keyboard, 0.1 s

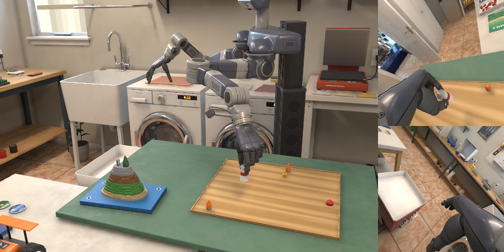R -170 414 1957, 0 100 0, -100 0 -2, 96, tips 15 -12 123, 21 106 124, 4 106 125, -13 107 122, -28 104 102. L 161 516 1059, 0 100 0, -25 0 97, 10, tips 15 -28 125, 15 -62 126, 6 -45 63, -10 -42 57, -22 -42 52. Base. Camera 657, -1 33 94, 100 3 0

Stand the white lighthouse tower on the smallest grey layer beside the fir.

L> a26 r6 w5 e3 x10
